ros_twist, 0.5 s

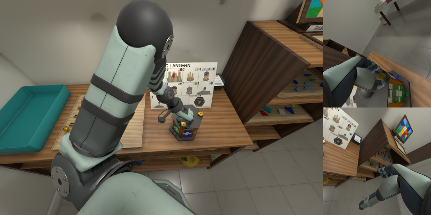R 404 -253 422, 1 0 -100, 100 0 1, 81, tips 13 -10 103, 18 89 104, 3 90 105, -11 90 102. L 414 107 169, 0 0 -100, -37 93 0, 16, tips 13 -24 104, 20 -51 106, 5 -54 106, -8 -36 46. Base. Head 33 53. Camera 116 40 683, 51 33 -80, 55 -84 0

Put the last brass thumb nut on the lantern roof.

right_twist: {linear: {x: 0.000, y: 0.000, z: 0.000}, angular: {x: 0.00, y: 0.00, z: 0.00}}
right_gripper: {position: 0.081}
right_thumb: {thumb_x: 0.000, thumb_y: 0.000, thumb_z: 0.000}
right_index: {index_x: 0.000, index_y: 0.000, index_z: 0.000}
right_middle: {middle_x: 0.000, middle_y: 0.000, middle_z: 0.000}
right_ring: {ring_x: 0.000, ring_y: 0.000, ring_z: 0.000}
left_twist: {linear: {x: -0.001, y: 0.002, z: -0.004}, angular: {x: 0.00, y: 0.00, z: -0.86}}
left_gripper: {position: 0.002}
left_thumb: {thumb_x: 0.000, thumb_y: 0.000, thumb_z: 0.000}
left_index: {index_x: 0.000, index_y: 0.000, index_z: 0.000}
left_middle: {middle_x: 0.000, middle_y: 0.000, middle_z: 0.000}
left_ring: {ring_x: 0.000, ring_y: 0.000, ring_z: 0.000}
cmd_vel: {linear: {x: 0.000, y: 0.000}, angular: {z: 0.000}}
head: {pan: 0.00, tilt: 0.00}
